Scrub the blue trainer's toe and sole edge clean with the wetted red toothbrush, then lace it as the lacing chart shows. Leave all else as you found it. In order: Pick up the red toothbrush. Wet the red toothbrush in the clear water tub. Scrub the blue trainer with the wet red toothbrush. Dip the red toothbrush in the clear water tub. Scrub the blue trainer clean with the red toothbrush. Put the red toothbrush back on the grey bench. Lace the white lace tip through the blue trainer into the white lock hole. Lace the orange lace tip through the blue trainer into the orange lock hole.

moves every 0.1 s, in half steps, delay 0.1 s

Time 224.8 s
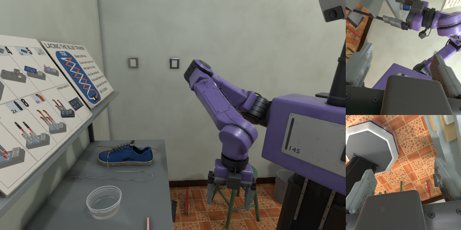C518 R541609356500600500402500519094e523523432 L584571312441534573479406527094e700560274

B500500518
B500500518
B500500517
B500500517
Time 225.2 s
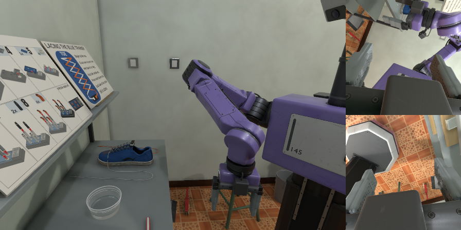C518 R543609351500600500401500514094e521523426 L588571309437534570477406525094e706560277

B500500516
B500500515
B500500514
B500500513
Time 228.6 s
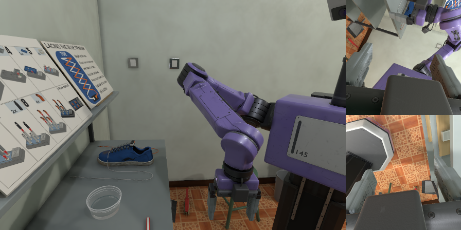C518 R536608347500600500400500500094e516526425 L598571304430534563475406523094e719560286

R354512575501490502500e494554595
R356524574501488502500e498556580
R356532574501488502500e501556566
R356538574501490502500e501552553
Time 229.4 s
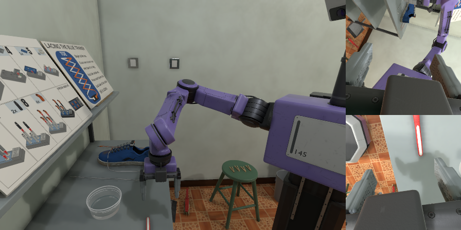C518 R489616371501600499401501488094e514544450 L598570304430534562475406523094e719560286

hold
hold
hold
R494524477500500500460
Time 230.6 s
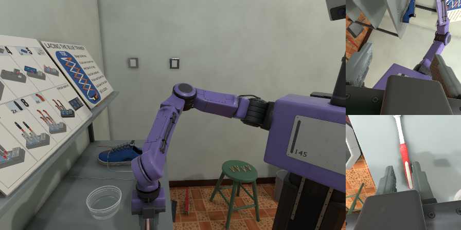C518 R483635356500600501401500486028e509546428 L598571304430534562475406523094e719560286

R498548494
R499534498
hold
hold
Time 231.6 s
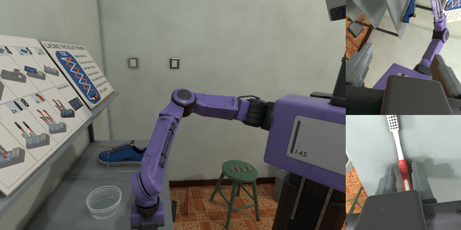C518 R483644354500600500401500486028e509550424 L598571304430534563475406523094e718560285

R500508500
R500508500
R500510500
R500510500
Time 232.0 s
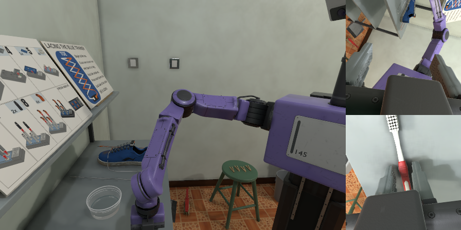C518 R483646354499600500401500486028e509550423 L598571304430534563475406523094e718560285

R500508500499500498500
R500508500
R500508500
R500508500
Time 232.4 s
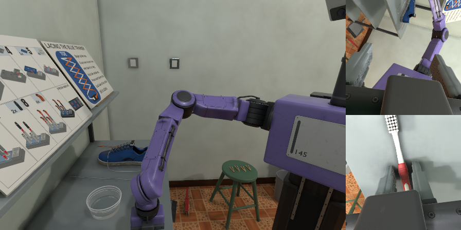C518 R483647354500600500401500486028e508551423 L598571304430534563475406523094e718560285

R500500500
hold
hold
hold
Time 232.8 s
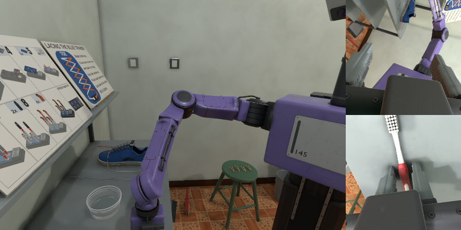C518 R483647354500600500401500486028e508551423 L598571304430534563475406523094e718560285

hold
hold
R500500500500500500472
hold
hold
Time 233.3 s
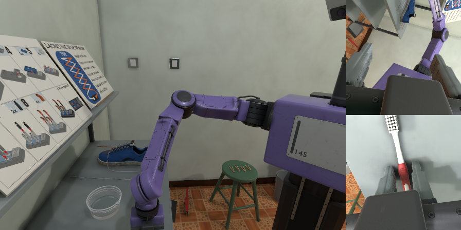C518 R483647354500600500401500486015e508551423 L598571304430534563475406523094e718560285

hold
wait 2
R500478500
R500456500
R500438500
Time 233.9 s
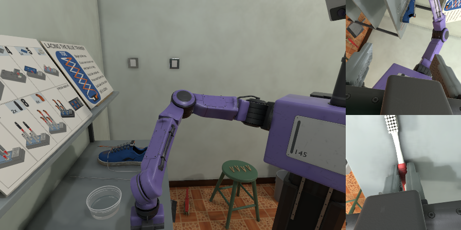C518 R483646354500600500401500486013e508551423 L598571304430534563475406523094e718560285

R506430501500502500500
R519408499499518498500e507462527
R535388497499538496500e512452533
R552392487497558492500
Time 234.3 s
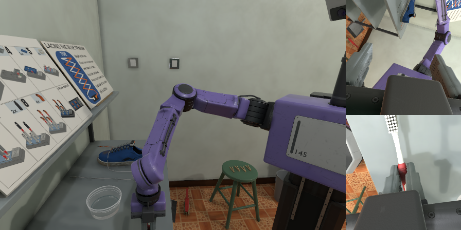C518 R484632354500600499400500492013e509545427 L598571304430534563475406523094e718560285

R564412479497568490500
R569432470496574488500
R570442464498576487500
R572446463497578485500e513460491
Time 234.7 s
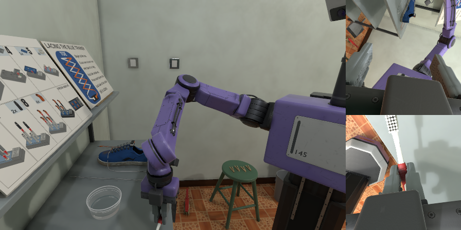C518 R495617350504600496405505530013e512537430 L598571304430534563475406523094e718560285

R572446463498576484500e513462488
R572444463498576484500e516460488
R572444463500576486500e521454485
R572444463501576484500e523452484
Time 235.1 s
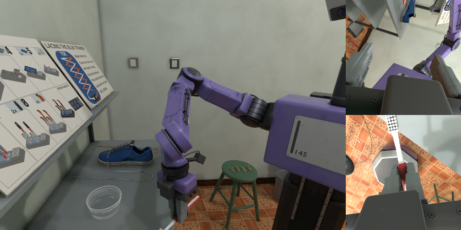C518 R507608344510599492429513569013e514530428 L598571304430534563475406523094e718560285

R572446463503576483500
R574450462502574482500
R575458461503574480500
R578464458505574479500e531456471
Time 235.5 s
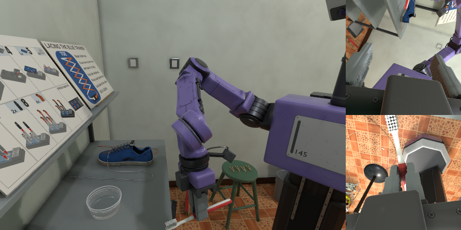C518 R519599338514598488467517593013e519521425 L598571304430534563475406523094e718560285

R581470459505574479500e531460468
R583472458506574478500e534460468
R583474458506574478500e538458468 L492502499500500500460
R583474458506574478500e542458465 L449512497500500500460
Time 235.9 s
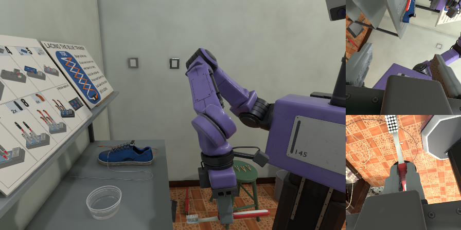C518 R533594330520597484512514598013e524513419 L598571304430534563475406523091e718560285

R583474458508574477500e544460466 L400524495500500500474
R582474456508572477500e547462466 L364532492
R574476459510568476500e545466467 L357536492
R553482472507548483500e532478477 L395526494
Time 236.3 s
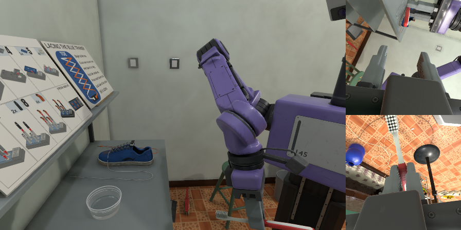C518 R547589323524595479554505584013e532506413 L582574303430534563475406523050e707551277

R528488485503526490500 L446514500
R512496496
hold
R501500502 L498500501500500500500
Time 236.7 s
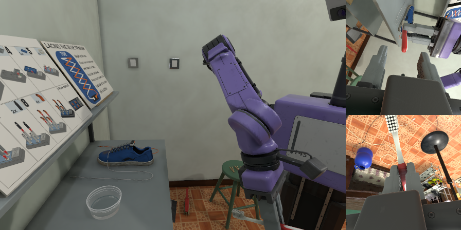C518 R552588320526594477567500574013e536503410 L572577303430534563475406523050e693546272

hold
hold
hold
B500500499
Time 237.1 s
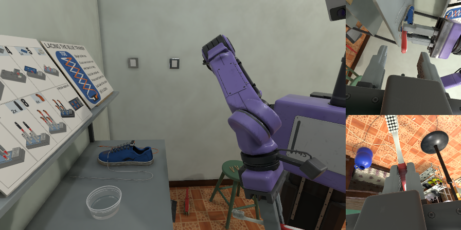C518 R552588320526594477567500574013e536503410 L571577303430534563474406523050e693546272

B500500494
B500500487
B500500480
B500500474
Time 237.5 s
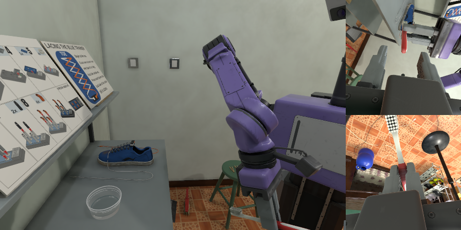C518 R551588322525594477569500573013e536503412 L570577304432534565475406523050e691546271

B500500468
R498500501 B500500461
B500500455
L500500503 B500500449
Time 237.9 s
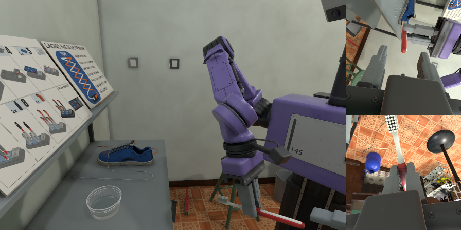C518 R544588331523594474576500566013e538503421 L561577312438534571478406526050e679546266

R500500503 B500500445
B500500440
B500500435
R500498503 L498498501 B500500430
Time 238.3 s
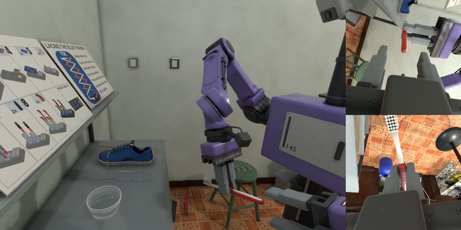C518 R534588348518594471585500552013e544503437 L548577326451534580482406529050e658546261

B500500426
B500500423
B500500420
L501500502 B500500417
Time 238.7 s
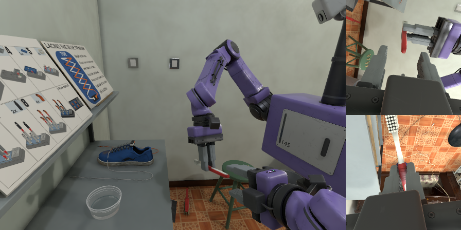C518 R527588372511594467595500532013e555503456 L535577347470534589489406532050e629545260

B500500415
B500500414
B500500413
B500500412
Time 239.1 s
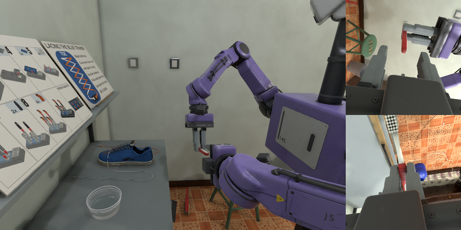C518 R525588400503594466600500508013e573503474 L526577374493534594497406534050e596545266

B500500412
B500500413
B500500414
B500500416
